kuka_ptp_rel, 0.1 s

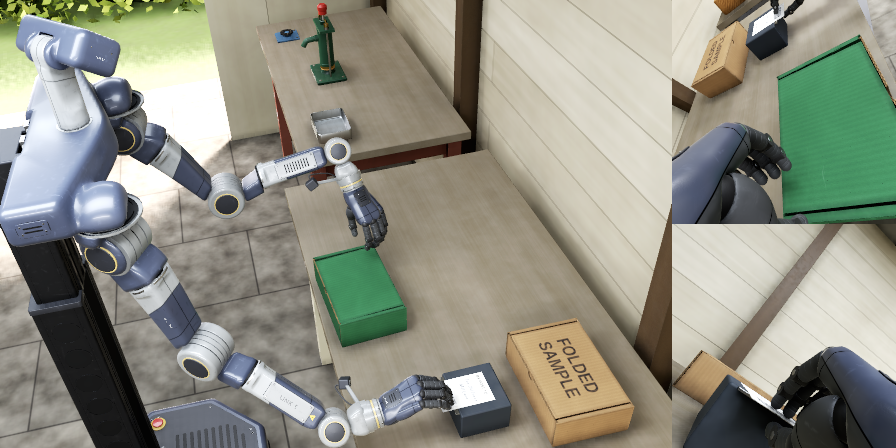R joints 29 29 4 29 -47 50 37, 653 -390 76, 86 2 -50, 50 2 86, 12, tips 15 32 124, 21 59 125, 4 58 125, -13 59 122, -27 61 109. L joints -4 45 6 55 26 -86 -65, 599 100 127, -3 7 -100, -41 91 7, 45, tips 15 -17 124, 21 -77 126, 4 -77 126, -12 -77 122, -27 -80 109. Torso joints 660. Base. Camera 340 -1298 1314, 11 77 -62, 98 -20 -8

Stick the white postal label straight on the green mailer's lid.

R: GRIP(4.9)
R: SET_thumb({thumb_x 0.0, thumb_y 1.4, thumb_z 0.0})
R: SET_index({index_x 0.0, index_y -1.7, index_z 0.0})
R: SET_ring({ring_x 0.0, ring_y -1.7, ring_z 0.0})
R: SET_little({little_x 0.0, little_y -1.7, little_z 0.0})
L: GRIP(45.3)
